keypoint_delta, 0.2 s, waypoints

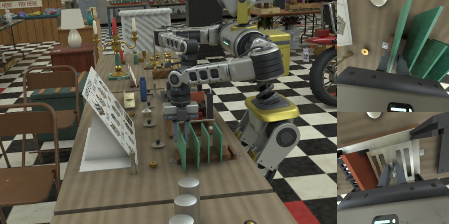R 51 488 1655, -9 100 -1, -11 0 99, 17. L 13 518 1269, -4 100 0, 99 4 11, 24. Base. Camera 596, -2 32 95, 100 6 0

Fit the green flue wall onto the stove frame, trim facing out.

R500500500501500495500500505 L500504500500500500500500500
